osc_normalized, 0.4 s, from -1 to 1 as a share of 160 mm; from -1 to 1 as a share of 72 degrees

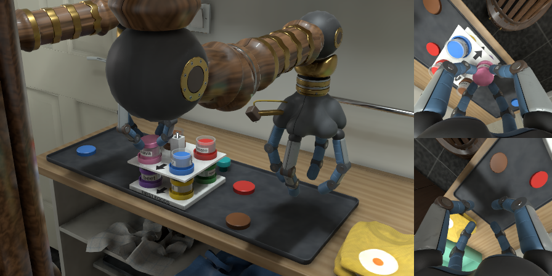R 483 -280 123, 0 0 -100, 100 -8 0, 61, tips 0 -40 179, 41 0 179, 0 41 179, -41 0 179. L 469 82 139, 7 -8 -99, -99 8 -8, 46, tips 0 33 178, 33 0 177, 0 -33 177, -33 -1 177. Base. Camera -342 -539 571, 80 46 -39, 50 -86 1

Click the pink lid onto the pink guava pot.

[0.002, 0.000, -0.001, 0.000, 0.000, 0.000, 0.37, 0.000, 0.000, 0.000, 0.000, 0.000, 0.000, 0.000, 0.000, 0.000, 0.000, 0.000, 0.000, 0.009, -0.009, -0.026, 0.063, 0.058, 0.001, 0.68, 0.000, 0.000, 0.000, 0.000, 0.000, 0.000, 0.000, 0.000, 0.000, 0.000, 0.000, 0.000, 0.000, 0.000, 0.000]
